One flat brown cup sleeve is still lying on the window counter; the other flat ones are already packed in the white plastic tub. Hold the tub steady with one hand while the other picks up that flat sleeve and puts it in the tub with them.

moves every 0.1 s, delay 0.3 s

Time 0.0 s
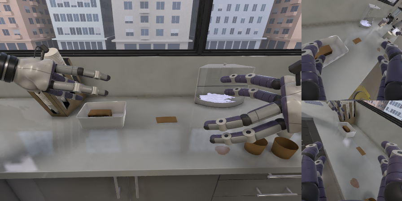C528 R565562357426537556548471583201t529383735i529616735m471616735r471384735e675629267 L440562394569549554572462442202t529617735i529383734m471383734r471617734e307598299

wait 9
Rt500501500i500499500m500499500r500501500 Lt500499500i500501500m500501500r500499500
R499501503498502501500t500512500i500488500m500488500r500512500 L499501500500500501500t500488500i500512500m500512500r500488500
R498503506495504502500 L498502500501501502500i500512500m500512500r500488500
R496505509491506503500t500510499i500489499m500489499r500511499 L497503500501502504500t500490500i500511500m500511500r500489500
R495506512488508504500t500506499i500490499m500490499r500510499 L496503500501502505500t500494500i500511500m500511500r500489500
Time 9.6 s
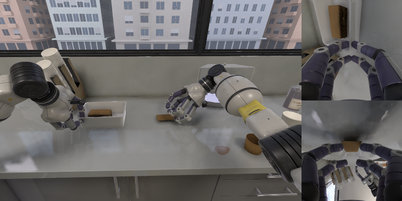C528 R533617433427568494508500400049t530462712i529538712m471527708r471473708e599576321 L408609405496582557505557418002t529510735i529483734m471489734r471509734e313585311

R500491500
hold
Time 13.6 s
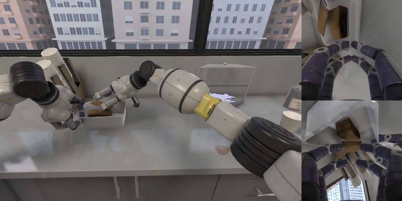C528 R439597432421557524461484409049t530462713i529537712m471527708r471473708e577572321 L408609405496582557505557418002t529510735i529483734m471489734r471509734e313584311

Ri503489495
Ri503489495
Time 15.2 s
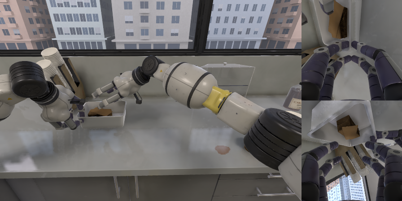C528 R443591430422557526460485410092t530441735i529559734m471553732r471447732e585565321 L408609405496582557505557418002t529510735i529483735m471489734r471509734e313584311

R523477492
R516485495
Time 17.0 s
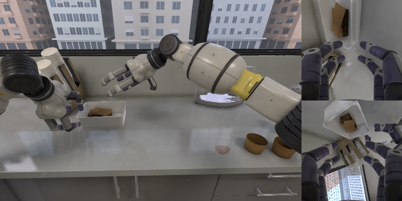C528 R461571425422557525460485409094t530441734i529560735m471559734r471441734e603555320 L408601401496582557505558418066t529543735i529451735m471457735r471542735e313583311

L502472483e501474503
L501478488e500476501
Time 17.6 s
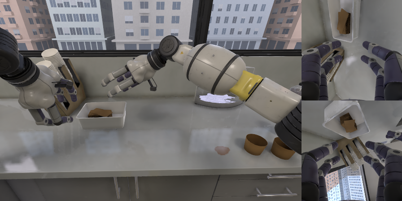C528 R460571425422557525460485409094t530441734i529560735m471559734r471441734e603555320 L409584390496582558505558419073t529549734i529450735m471451735r471549735e313573313

hold
hold
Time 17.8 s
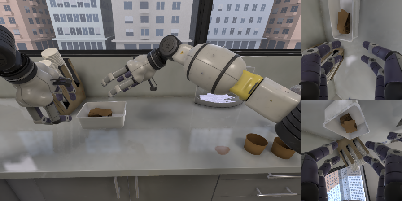C528 R461571425422557525460485409094t530441734i529560735m471559734r471441734e603555320 L409582389496582557505557418073t529549734i529451735m471451735r471549735e313571313

L500500500
hold
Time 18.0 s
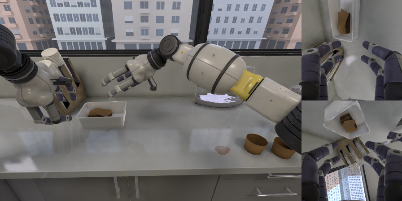C528 R461571425422557525460485409094t530441734i529560735m471559734r471441734e603555320 L409582389496582557505557418073t529549734i529451735m471451735r471549735e314571314

hold
hold
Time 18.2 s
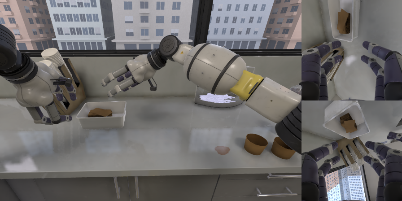C528 R461571425422557525460485409094t530441734i529560735m471559734r471441734e603555320 L409582389496582557505557418073t529549734i529451735m471451735r471549735e314571314

hold
hold
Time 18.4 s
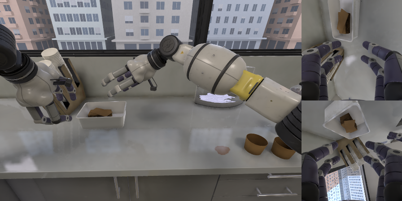C528 R461571425422557525460485409094t530441734i529560735m471559734r471441734e603555320 L409582389496582557505557418073t529549734i529451735m471451735r471549735e314571314

hold
hold
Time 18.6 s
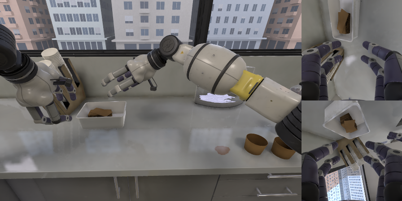C528 R461571425422557525460485409094t530441734i529560735m471559734r471441734e603555320 L409582389496582557505557418073t529549734i529451735m471451735r471549735e314571314

hold
hold
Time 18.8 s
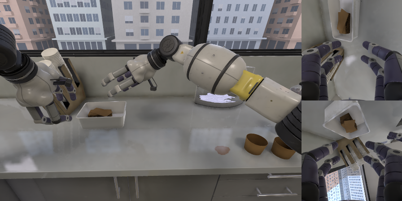C528 R461571425422557525460485409094t530441734i529560735m471559734r471441734e603555320 L409582389496582557505557418073t529549734i529451735m471451735r471549735e314571314

done
